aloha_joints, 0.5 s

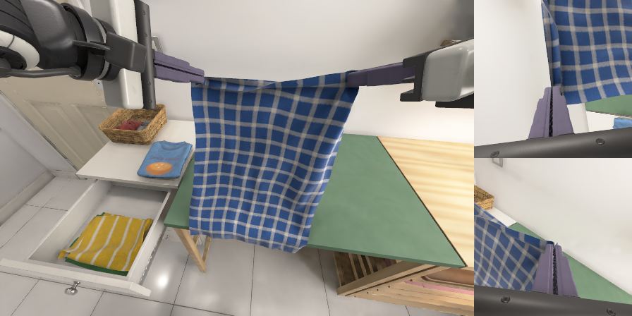R joints 92 74 -55 139 -112 74 45, 477 -220 1220, 87 23 -44, 32 -94 15, 2. L joints 91 51 -62 129 -119 68 -29, 519 84 1209, 77 -45 -44, -46 7 -88, 2. Torso joints 369. Base. Head 0 45. Camera 151 0 1340, 71 0 -71, 0 -100 0
[1.593, 0.895, -1.090, 2.244, -2.079, 1.194, -0.505, 0.01, 1.614, 1.285, -0.963, 2.433, -1.949, 1.289, 0.780, 0.02, 0.369, 0.000, 0.000, 0.000, 0.001, 0.787]

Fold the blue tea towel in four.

[1.564, 0.881, -1.109, 2.214, -2.118, 1.166, -0.518, 0.00, 1.574, 1.282, -0.986, 2.412, -1.998, 1.252, 0.770, 0.00, 0.369, 0.000, 0.000, 0.000, 0.001, 0.786]
